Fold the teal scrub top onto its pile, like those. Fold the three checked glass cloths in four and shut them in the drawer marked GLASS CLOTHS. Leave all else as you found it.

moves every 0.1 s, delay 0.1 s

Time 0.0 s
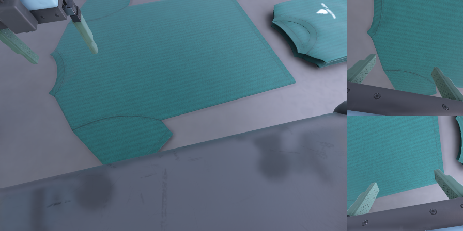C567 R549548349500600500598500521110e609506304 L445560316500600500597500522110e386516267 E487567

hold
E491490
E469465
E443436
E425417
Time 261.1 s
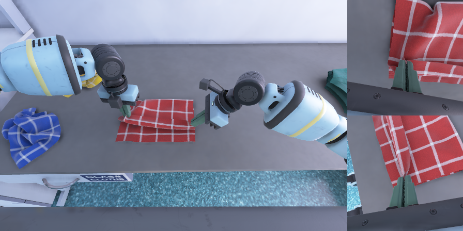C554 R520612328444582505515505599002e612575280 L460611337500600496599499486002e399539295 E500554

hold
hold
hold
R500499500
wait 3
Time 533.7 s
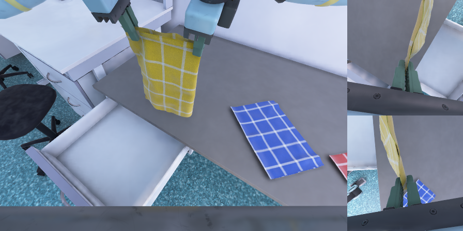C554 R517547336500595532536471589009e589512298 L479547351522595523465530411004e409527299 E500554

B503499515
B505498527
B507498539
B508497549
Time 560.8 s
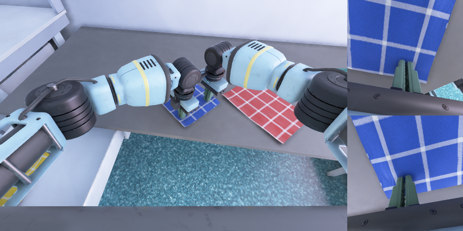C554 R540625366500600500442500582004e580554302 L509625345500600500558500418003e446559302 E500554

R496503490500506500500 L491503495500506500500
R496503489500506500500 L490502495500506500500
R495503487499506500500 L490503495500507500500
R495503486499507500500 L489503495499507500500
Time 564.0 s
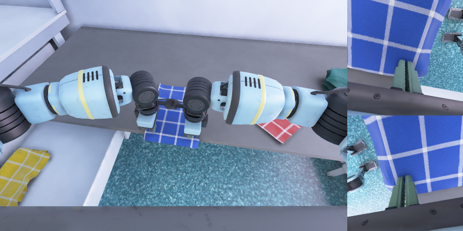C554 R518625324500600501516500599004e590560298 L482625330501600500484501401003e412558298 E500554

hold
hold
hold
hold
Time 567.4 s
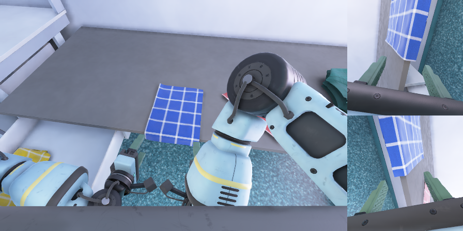C554 R520619304508537592503407537072e541544302 L475619311522538590491593464072e391575279 E500554

R498516514500500500513e515514503 L505516515500500500513
R500517518e517513503 L506517519
R500513519e516509502 L506513519
R501509521e516503503 L504509521
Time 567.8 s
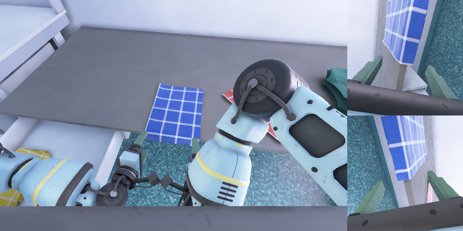C554 R520624310508537592503407537085e548549303 L477624318522537590491593464085e395576281 E500554

R503506523e515498503 L504506523
R503503521e513496503 L504503521
R503501515500500500487e509497502 L502501516500500500486
R501498508 L500498507
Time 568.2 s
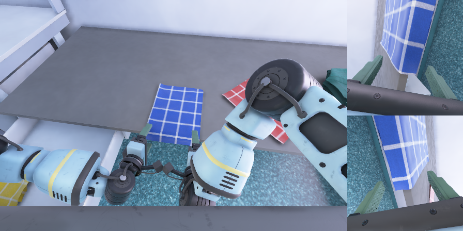C554 R521627319508537592503407537084e553548304 L479626327522538590491593464085e397575283 E500554

R500493501500500500481 L500494501500500500478
R500492498 L499492498
R500493497500500500482 L499492497500500500482
R500495497 L499495497
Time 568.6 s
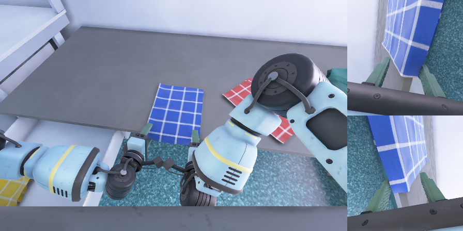C554 R521624320508537592503407537051e554546304 L479624327522538590491593464051e396574283 E500554

R500498497500500500478 L499498497500500500478
R500501496 L500500496
R500502496 L500502496
hold
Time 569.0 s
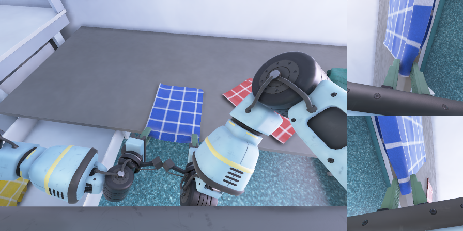C554 R521623319508537592503407537022e554546304 L478623326522538590491593463022e395574283 E500554

hold
hold
R499500498500500500495 L499500499500500500495
R499501498500500500490 L499500498500500500490
R500501498 L499501497
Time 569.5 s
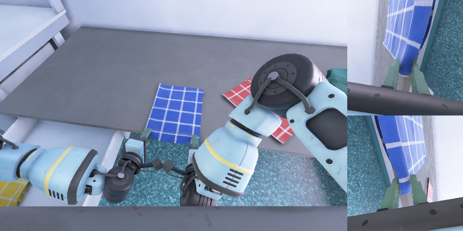C554 R521623318508537592503407537018e554547304 L478623325522538590491593464022e395574283 E500554

R500500498500500500497 L499501497500500500496
R500500498
R500500498500500500497 L500500499501500500494
L500501499
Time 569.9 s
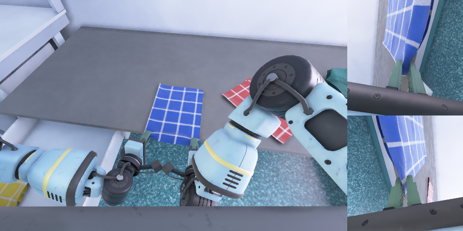C554 R521624317508538592503407537004e553547304 L478624324522537590491593464012e395575282 E500554

L500501499
L500500499
hold
hold
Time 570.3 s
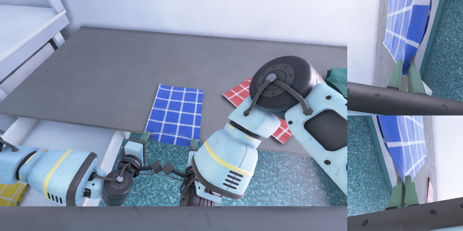C554 R521624317508538592503407537004e553547304 L478624324522537590491593464012e395575282 E500554

hold
hold
R500500499
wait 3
R500488503496500500500 L500488502496500501500
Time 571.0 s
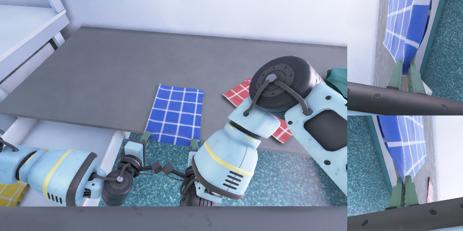C554 R521624317508537592503407537004e553547304 L478624324522537590491593464012e395575282 E500554

R500476505492500500500e514467504 L500475505491500502500e495476510
R501472507491501501500e518461503 L501471506490500502500e496471512
R502472507490501501500e523462501 L501472507490499502500
R502472507490501501500e525462499 L501472508490499502500
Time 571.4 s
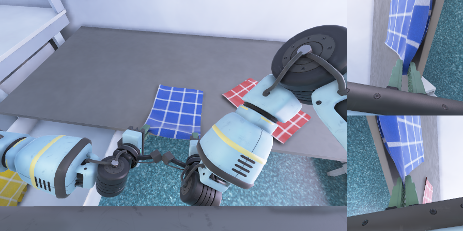C554 R521612319508550586504413549004e561532305 L478612326520550584489587452012e393564286 E500554

R501472507490500501500e524465496 L501471507490499502500
R501472508490500502500e527465494 L501472507489500502500e500485504
R502473508489500503500 L501473508488500501500e498472506
R501473509488500503500 L501473509487500500500
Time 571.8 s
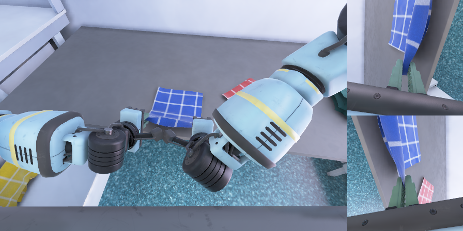C554 R522600323506563577507422563004e573517302 L479600329519563575487577438012e392553290 E500555

R501472509488500504500 L502473510487500501500
R502473509488500504500 L501474509487500501500
R502472509488500503500 L501472508488500500500
R501472508488500503500 L501473508487500500500
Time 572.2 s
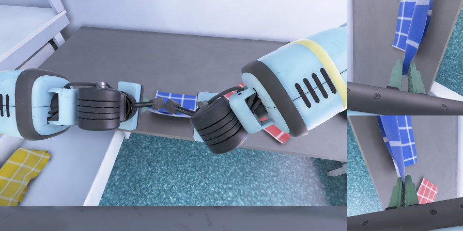C554 R523588326503576564511436576004e586506296 L479588333519577562486564424012e393541292 E500554

R500472507488500504500 L501473507487500500500
R501472507490500504500 L502471506489500501500
R501471507491500502500e512484487 L502471506491500501500
R501470507492500501500e509489490 L501471506492500501500
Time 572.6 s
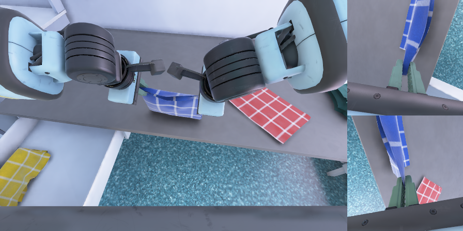C554 R523575329498586551514449585004e594499290 L480575336518586548486550415012e395532293 E500554

R500470506493500501500e511502496 L500471506493500501500
R501471505493500501500 L501470506493500501500
R502471505493500501500e504499497 L501470506493499501500e510481503
R501470505493500501500e501493495 L500470505493499502500e511480502
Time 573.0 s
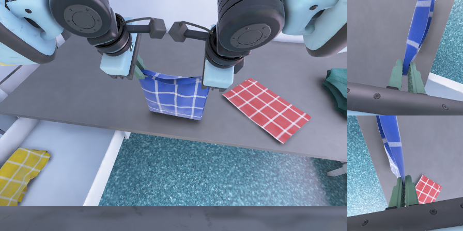C554 R523562332497591542514459590004e598498288 L480561339517591538485540410012e399524294 E500554

R500470505493500501500e499491495 L500470504493500502500
R500469504494501501500 L501470504493500501500
R500471504494501501500 L500472504494500501500
R500483502496500501500e499502502 L500483502
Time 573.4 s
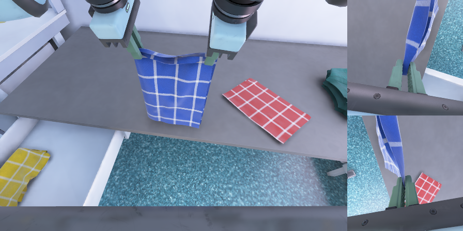C554 R523548333495595532515469594004e597495287 L481548340515595528484530406012e404517295 E500554

L500494501499500500500
hold
hold
hold
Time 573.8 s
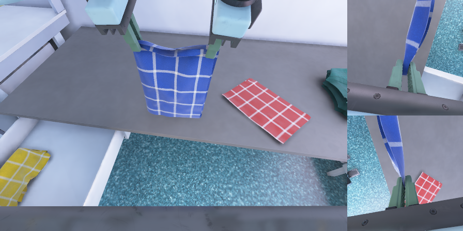C554 R523547334495595531515470594004e597496287 L481547341515595527484529406012e405516295 E500554

hold
hold
hold
hold
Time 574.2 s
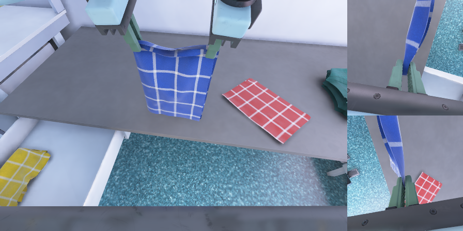C554 R523547334495595531515470594004e597496287 L481547341515595527484529406012e405516295 E500554

hold
hold
hold
hold
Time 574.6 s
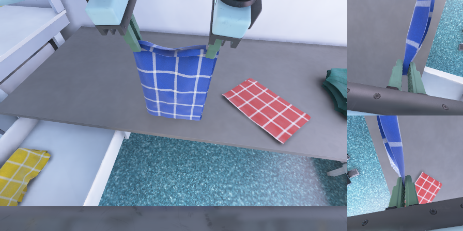C554 R523547334495595531515470594004e597496287 L481547341515595527484529406012e405516295 E500554

hold
hold
hold
hold
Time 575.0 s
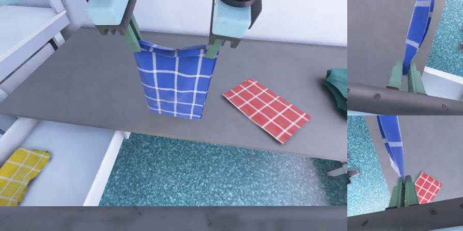C554 R523547334495595531515470594004e597496287 L481547341515595527484529406012e405516295 E500554

hold
hold
hold
hold
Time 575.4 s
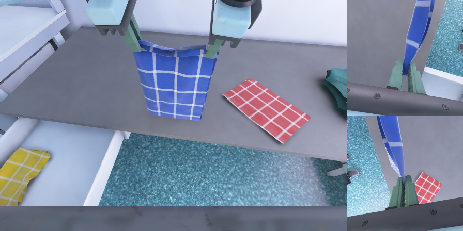C554 R523547334495595531515470594004e597496287 L481547341515595527484529406012e405516295 E500554

hold
hold
hold
hold
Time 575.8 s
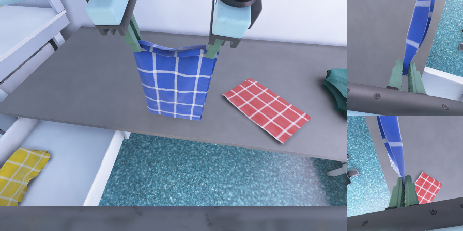C554 R523547334495595531515470594004e597496287 L481547341515595527484529406012e405516295 E500554

hold
hold
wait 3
B500501501
B499505502
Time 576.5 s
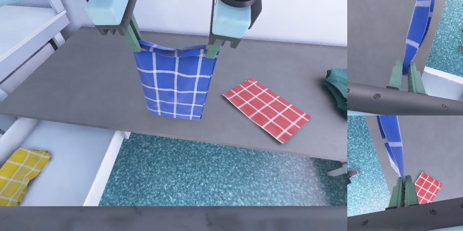C554 R523547334495595531515470594004e597496287 L481547341515595527484529406012e405516295 E500554

B498509503
B498513504
B497517506
B496520507
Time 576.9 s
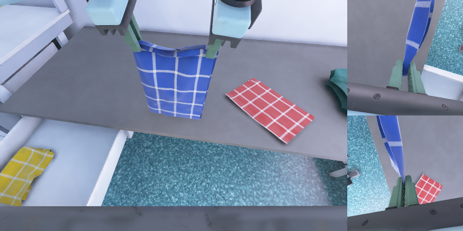C554 R523547334494595531515470594004e596496287 L481547341515595527484529406012e403516295 E500554

B495524509
B495527510
R499499500 B494530511
B493532511
